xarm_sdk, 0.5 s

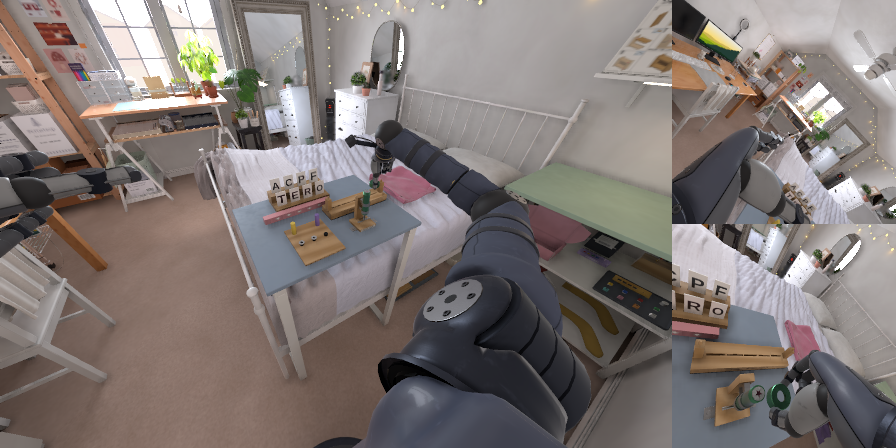R 497 -662 199, 0 0 -100, 60 -80 0, 18, tips 15 24 124, 15 68 125, 6 45 63, -10 43 56, -22 42 51. L 421 -32 490, 48 -87 -11, -88 -48 3, 96, tips 15 12 123, 21 -106 124, 4 -106 125, -13 -107 122, -28 -104 102. Camera 109 -62 585, 54 -56 -64, -72 -69 0
right.set_servo_cartesian([497.3, -662.3, 199.0, 180.0, 0.1, 36.6])
right.set_gripper_position(160)
right.move_thumb(15.1, 23.6, 124.2)
right.move_index(14.9, 68.3, 125.0)
right.move_middle(6.1, 44.9, 63.1)
right.move_ring(-10.5, 42.9, 55.6)
right.move_little(-22.2, 42.0, 50.8)
left.set_servo_cartesian([421.4, -32.4, 489.9, 163.5, -83.4, -44.8])
left.set_gripper_position(850)
left.move_thumb(15.0, 12.0, 123.1)
left.move_index(21.1, -105.6, 124.2)
left.move_middle(4.0, -106.2, 125.3)
left.move_ring(-12.6, -106.9, 121.5)
left.move_little(-28.2, -104.4, 102.2)

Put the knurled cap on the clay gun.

right.set_servo_cartesian([510.7, -652.2, 186.3, 180.0, 0.1, 36.6])
right.set_gripper_position(23)
right.move_thumb(16.0, 37.3, 121.3)
right.move_index(17.1, 56.9, 122.1)
right.move_middle(6.1, 44.9, 63.0)
right.move_ring(-10.7, 43.2, 55.6)
right.move_little(-21.8, 42.0, 50.7)
left.set_servo_cartesian([421.4, -32.2, 489.8, 163.3, -83.4, -44.6])
